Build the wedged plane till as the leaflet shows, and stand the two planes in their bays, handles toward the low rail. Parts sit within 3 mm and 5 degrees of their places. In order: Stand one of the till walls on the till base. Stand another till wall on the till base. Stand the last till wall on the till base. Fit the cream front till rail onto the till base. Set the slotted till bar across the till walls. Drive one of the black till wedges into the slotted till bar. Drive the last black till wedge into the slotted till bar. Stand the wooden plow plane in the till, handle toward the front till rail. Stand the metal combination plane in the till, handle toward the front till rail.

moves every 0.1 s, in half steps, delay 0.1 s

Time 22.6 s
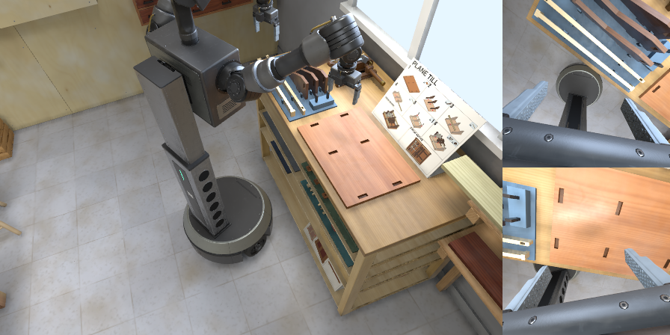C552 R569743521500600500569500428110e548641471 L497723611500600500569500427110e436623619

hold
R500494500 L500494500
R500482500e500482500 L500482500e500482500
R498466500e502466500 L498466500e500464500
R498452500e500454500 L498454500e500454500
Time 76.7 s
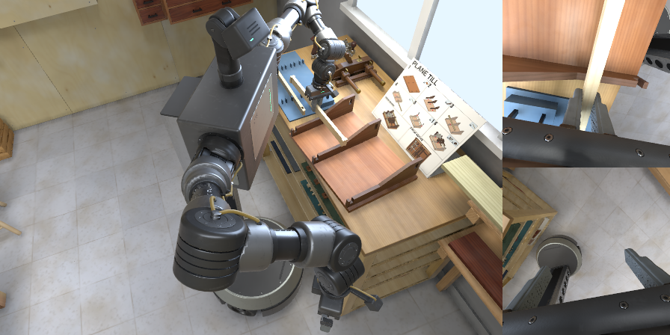C552 R524721314500600500469500405110e470619307 L548775533490599496408489462014e541681589

L510500376498498504500e627524408
L498502375498498504500e621524391
L488504376498498504500e608530381
L482502375498498504500
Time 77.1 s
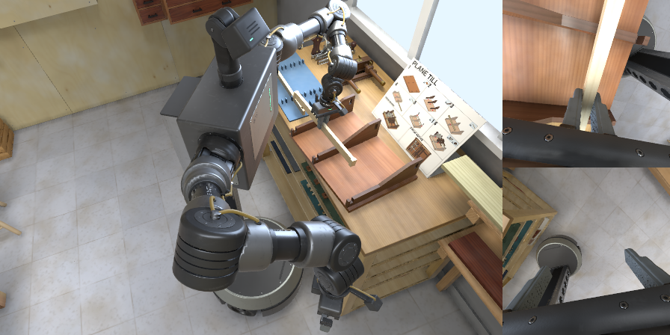C552 R524721314500600500469500405110e470619307 L549776510488599495409487460014e562685572

L479502383498500504500
L480502391496500504500e563512372
L484508412496498504500e544500394
L489512432e527506419
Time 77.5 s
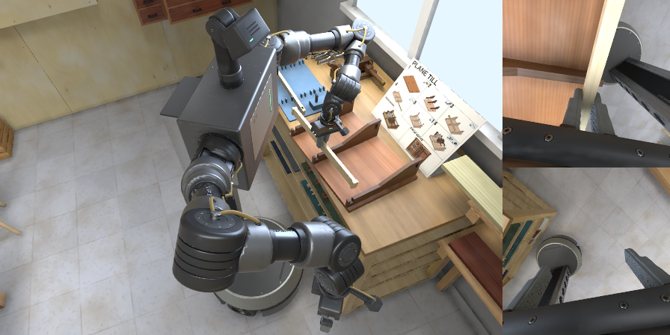C552 R524721314500600500469500405110e470619307 L545777485485599493410484460014e581691544

L492520463e511516455
L496526483e500522480
L498518496
L500506500
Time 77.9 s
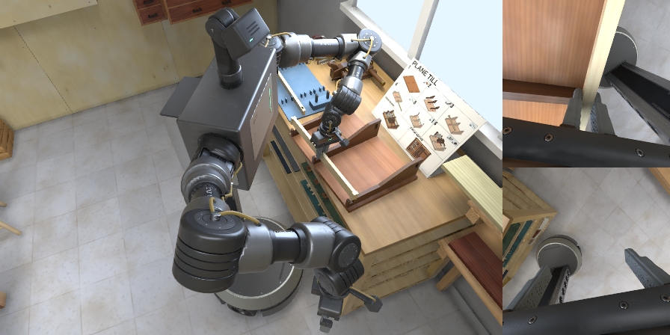C552 R524721314500600500469500405110e470619307 L544782477484598492410483459014e584694532

hold
hold
hold
L500504500500498500500
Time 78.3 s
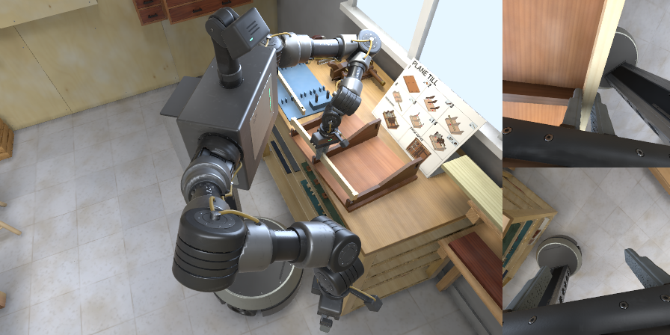C552 R524721314500600500469500405110e470619307 L544782477485598492410483459014e584694532

L500508502
L500510502500498500500
L498510500
L500510500
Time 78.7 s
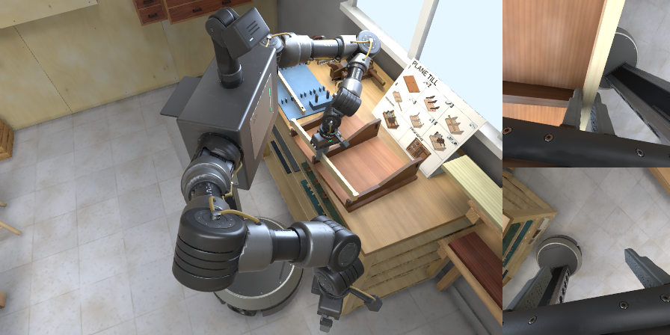C552 R524721314500600500469500405110e470619307 L544784477485598492411483458014e584696532

L502506500498502500500
L504502500
L504504496
L505506494502500500500
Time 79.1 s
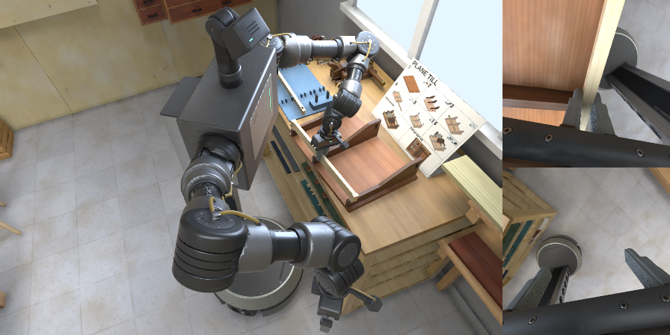C552 R524721314500600500469500405110e470619307 L544785477485598491411482459014e583697533

L503504494
L500502498502502500500
L502502502502500500500
L504502504502498498500
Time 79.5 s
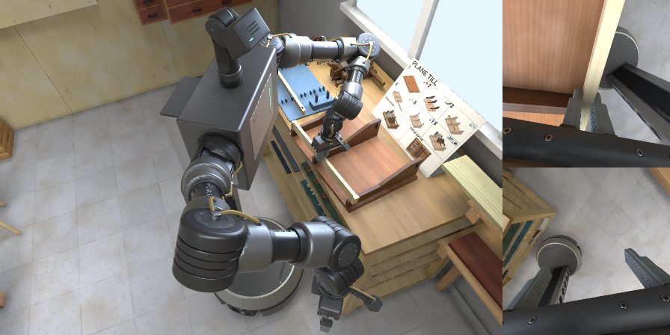C552 R524721314500600500469500405110e470619307 L545787476484598493411483458014e583698531

L502504504505498492500
L502508504510500485500
L500508502510500483500
L500508500508500485500
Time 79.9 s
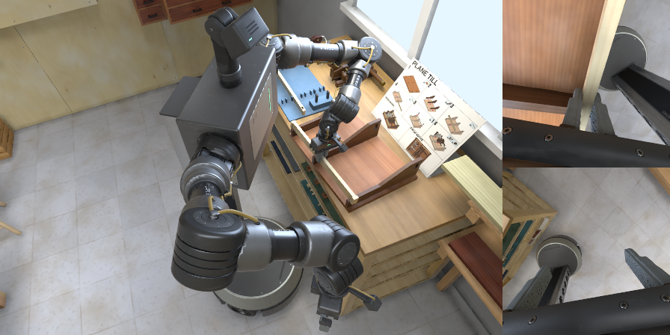C552 R524721314500600500469500405110e470619307 L545788477491600497410491457014e584698527

L500510498505500489500e508502451
L500510500503500492500e505496458
L500510500502500496500e503496474
L500510500e501498490
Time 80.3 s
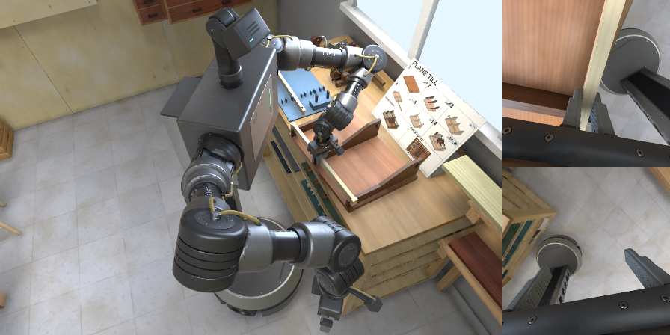C552 R524721314500600500469500405110e470619307 L545790477499600501410500457014e586699516

L498508502e500500496
hold
hold
L500500500
hold
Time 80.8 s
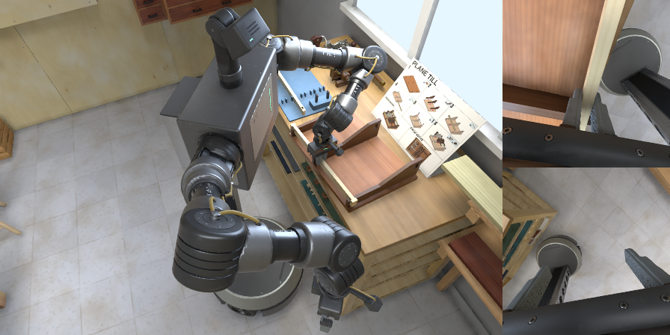C552 R524721314500600500469500405110e470619307 L545791477499600501410500457014e586699515

L500502500500500500520
hold
hold
hold
hold
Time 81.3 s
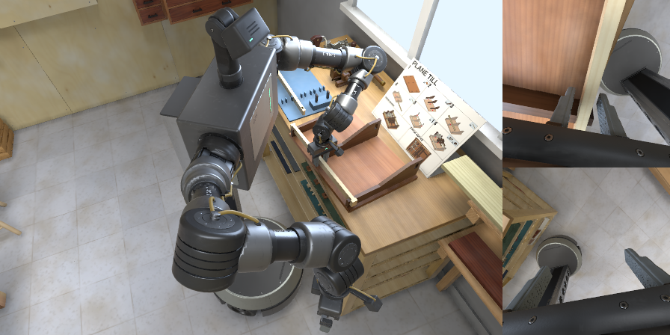C552 R524721314500600500469500405110e470619307 L545792477499600501410500457034e586699515

hold
L500476502
L500452504
L502442516e512440499
L506448535e510428517
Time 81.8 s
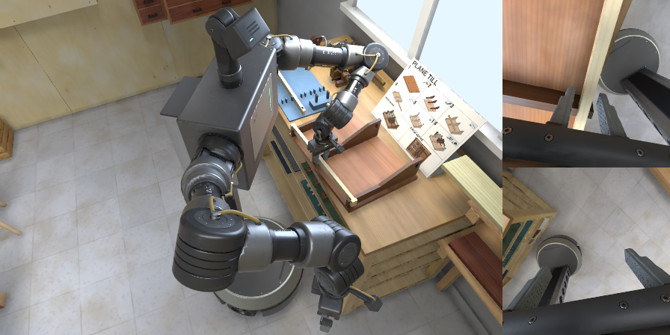C552 R524721314500600500469500405110e470619307 L545785478499600500410500457034e588692515

L511464562
L515482584500502500500
L518494605
L519498617500502500500
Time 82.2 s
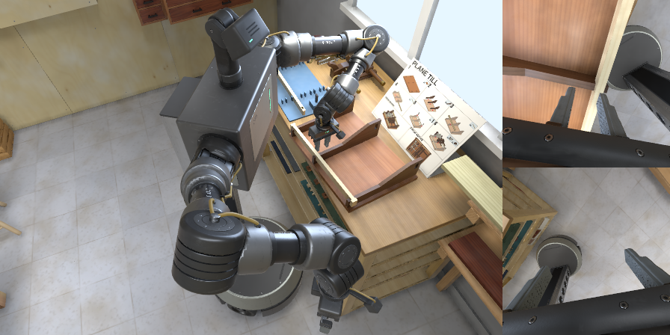C552 R524721313500600500469500405110e470619307 L547778492500600501409500458034e584684538

L518500623500504500500
L516500625500504500503
L508500626
L498500623502502498500
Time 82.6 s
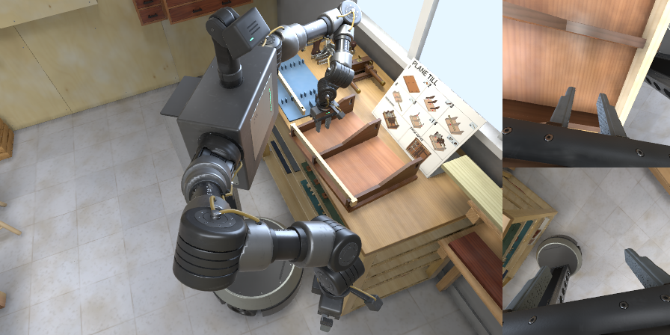C552 R524721314500600500469500405110e470619307 L551778516499600500408499460034e567682568

L486500625
L474502622500504500500
L464502621
L457502616
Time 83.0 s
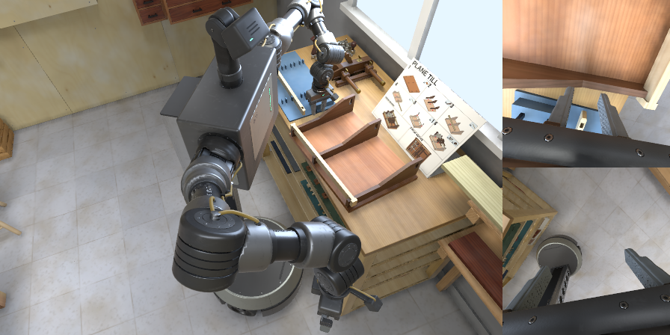C552 R524721314500600500469500405110e470619307 L548778542499600500408499461037e534679593

L451502615500502498500e339490536
L449502615500504498500e345492521
Re500500498 L449500613e366492507
L451502611502502500500e394488496
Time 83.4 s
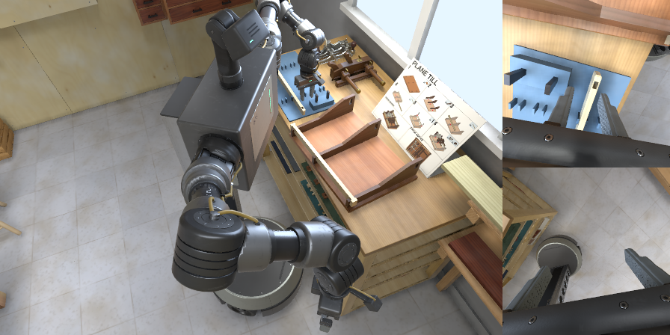C552 R524721314500600500469500405110e470620307 L538779568500600500407500463037e499676601

L451504613502504500500e408488494
L451502613e422490491
L451502613500502500500
L452502607500502500500
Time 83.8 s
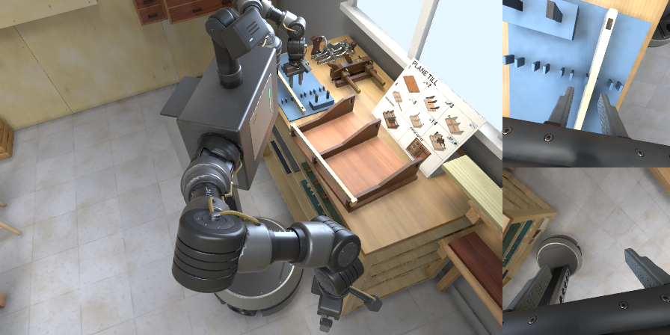C552 R524721314500600500469500405110e470619306 L527779592500600500406500465037e478674600

L459500592
L467500575502502500500
L476500556
L484500536
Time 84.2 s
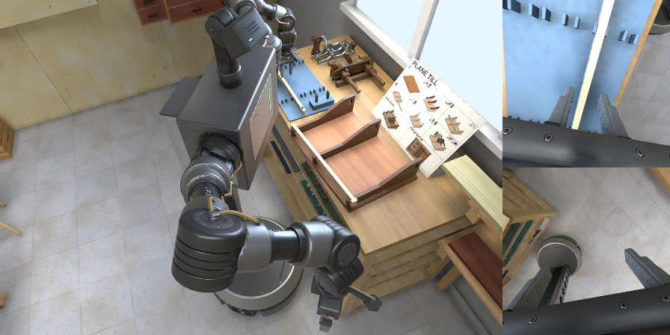C552 R524721314500600500469500405110e470619306 L518779612500600500406500466037e472671599

L494500517
hold
hold
L502520500500502500500e502520502
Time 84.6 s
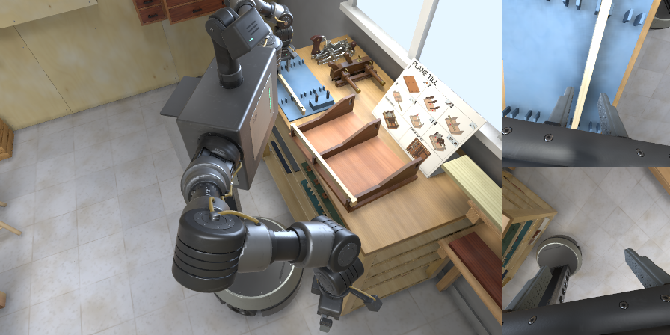C552 R524721314500600500469500405110e470619306 L516780617500600500406500467037e472671598

L502542500e508532505
Re500498502 L502558500
L500562500500500500500
L500556500
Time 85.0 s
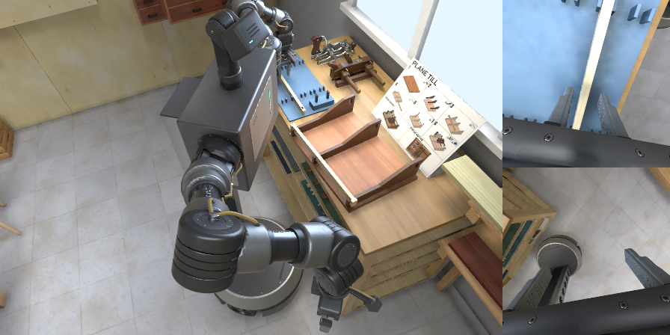C552 R524721314500600500469500405110e470620307 L516787617500600500405500467037e474676599

L498550498e508538499
L500536498
L500522500
L500510500
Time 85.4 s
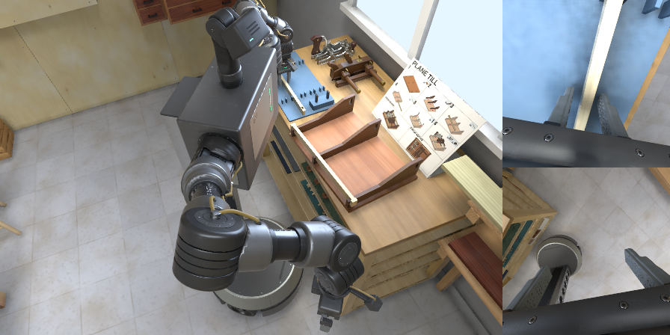C552 R524721314500600500469500405110e470619307 L516798617500600500405500467037e478684599

hold
hold
L498500500500500500463
hold
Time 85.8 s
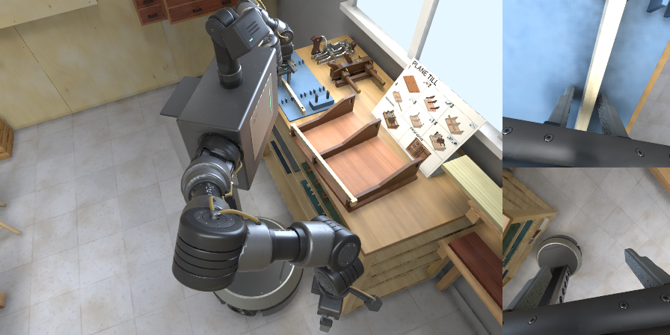C552 R524721314500600500469500405110e470619307 L516800617500600500405500467037e478684599

hold
hold
hold
hold
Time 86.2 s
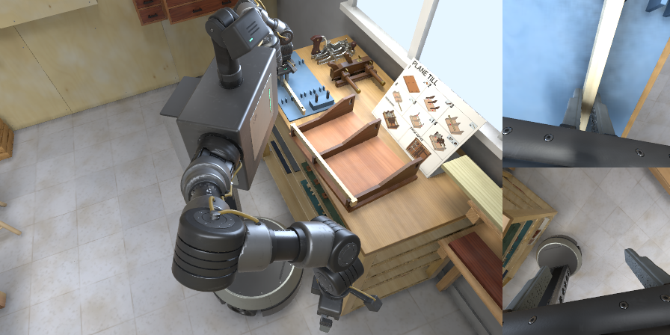C552 R524721314500600500469500405110e470619307 L516800617500600500405500467014e478685599

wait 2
L500478500
L500456500
L502436500
L506424499
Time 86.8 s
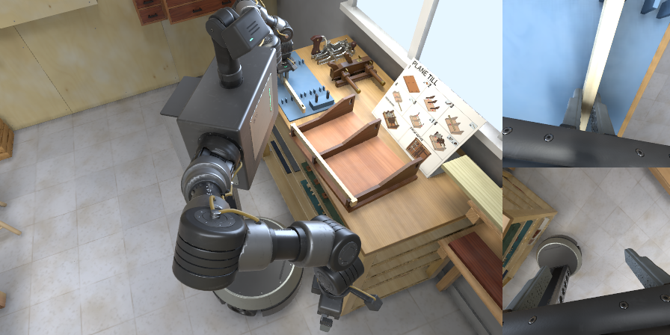C552 R524721314500600500469500405110e470619307 L516795617500600500405500467014e477681599

L516424500
L532436500500498500500e504472500
L556456500500496500500
L576476501502494500500
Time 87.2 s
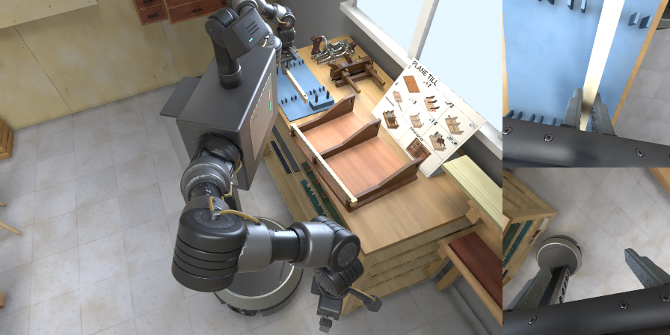C552 R524721314500600500469500405110e470619307 L519780617500600500406500467014e475672599

L597492501502494502500
L606498502502494502500
L609500500502492500500e596516503
L599502499502492500500e589520498
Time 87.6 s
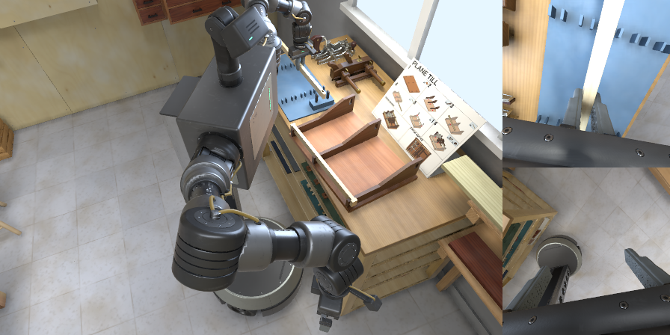C552 R524721314500600500469500405110e470619307 L539777617499600501407500462014e491673601

L583508497502494500500
L561516497
L539522494
L523522494
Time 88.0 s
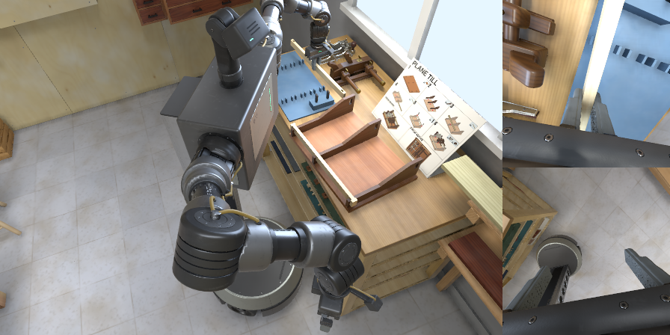C552 R524721314500600500469500405110e470619307 L558780617499600502409500458014e511676600

L508512497
L502502498
hold
hold
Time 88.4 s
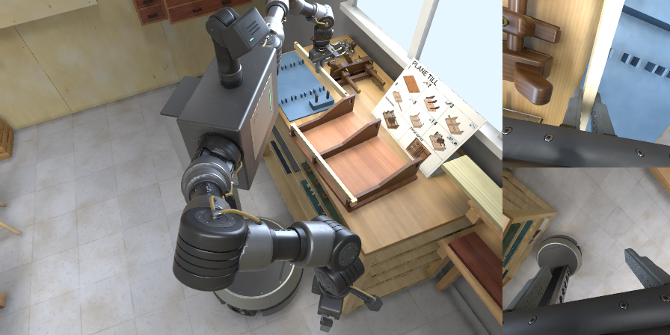C552 R524721314500600500469500405110e470619307 L560782616499600502409500458014e513677599

hold
L500498496502498500500
L501498492
L501498490
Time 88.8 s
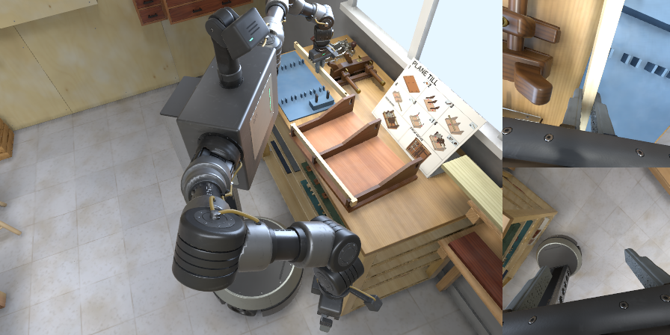C552 R524721314500600500469500405110e470619307 L560782616499600503409500458014e513677600

L503500490
L503500490
L503498490
L503498490
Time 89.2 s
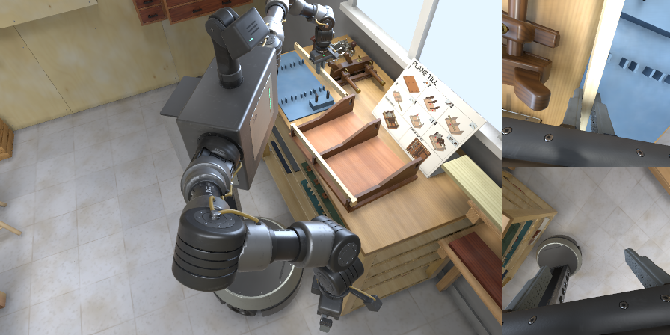C552 R524721314500600500469500405110e470619307 L561782614499600503409500458014e514677599

L505500491
L505500491
L503498490
L503498490
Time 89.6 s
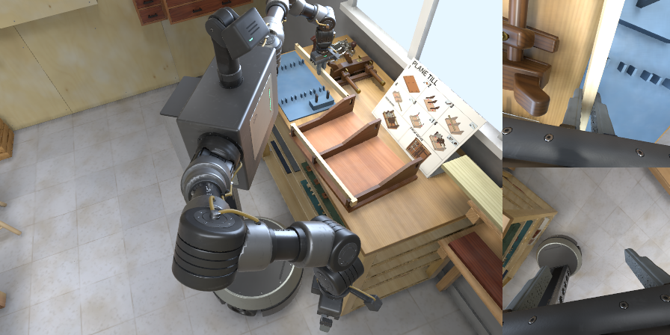C552 R524721314500600500469500405110e470619307 L562782612499600503409500458014e514677599

L505500491
hold
hold
hold
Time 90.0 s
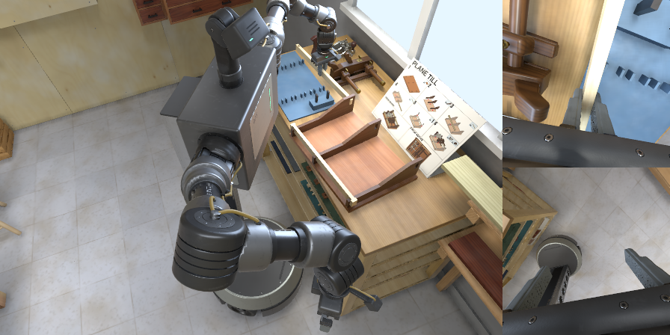C552 R524721314500600500469500405110e470619307 L563782610499600503409500458014e515677599

L503498488
L509498475
L518500464
L521500454
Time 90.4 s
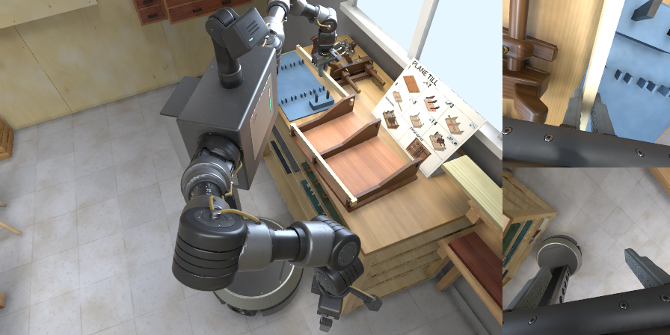C552 R524721314500600500469500405110e470619307 L564782608499600503410500457014e515677599

L527500443
L529502435
L530502433498502500500
L530502433
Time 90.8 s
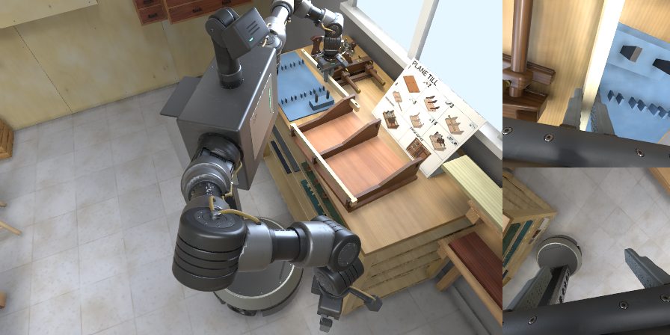C552 R524721314500600500469500405110e470619307 L569783596499600503409500458014e521677598

L529500435
L529500437
L525500442
L521500454
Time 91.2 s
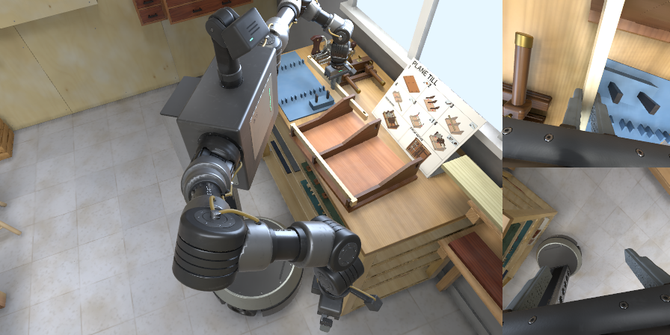C552 R524721314500600500469500405110e470619307 L576783582499600503409500458014e529678595

L516498466
L509498475
L503500488498500500500
L500502500496500498500
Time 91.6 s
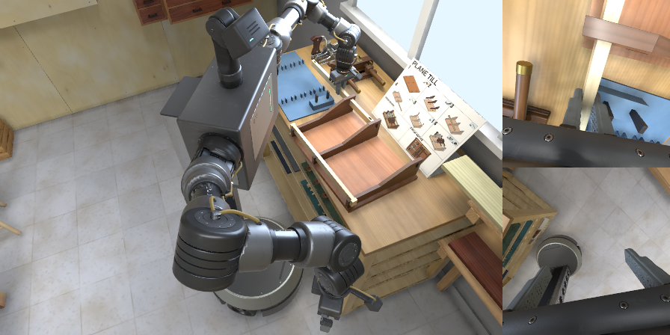C552 R524721314500600500469500405110e470619307 L580783574499600503409500458014e535678592

L498500504496500498500
L498500502
hold
hold
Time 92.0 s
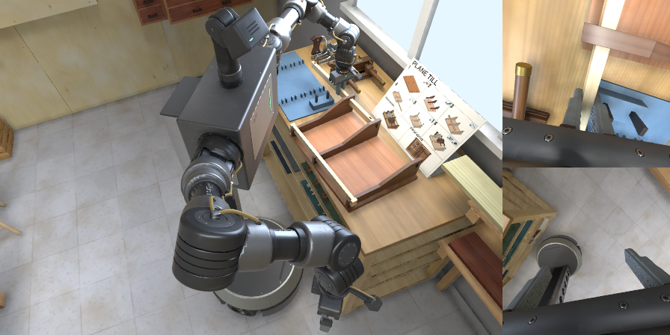C552 R524721314500600500469500405110e470619307 L580784574500600501409500458014e534678593

hold
L500498498
L503498494
L503498492
